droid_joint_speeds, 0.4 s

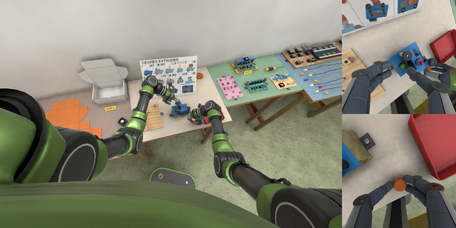R joints -11 15 60 40 -73 88, 531 -64 24, 0 -2 -100, 3 -100 2, 20, tips 0 -19 146, 12 18 146, -12 19 145. L joints 3 16 74 55 -91 75, 587 114 138, 16 -27 -95, -16 -96 25, 30, tips 0 24 145, 12 -23 147, -12 -23 147. Torso joints 829. Base. Head 13 63. Camera 95 14 964, 44 10 -89, 22 -98 0

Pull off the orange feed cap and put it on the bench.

[0.00, -0.01, 0.00, 0.00, 0.01, -0.01, 0.79, 0.000, -0.027, 0.007, 0.000, 0.024, 0.005, 0.000, 0.027, 0.005, -0.20, 0.26, -0.25, -0.38, -0.33, -0.28, 0.76, 0.000, 0.000, 0.000, 0.000, 0.000, 0.000, 0.000, 0.000, 0.000, 0.000, 0.000, 0.000, 0.000, 0.00, 0.00]
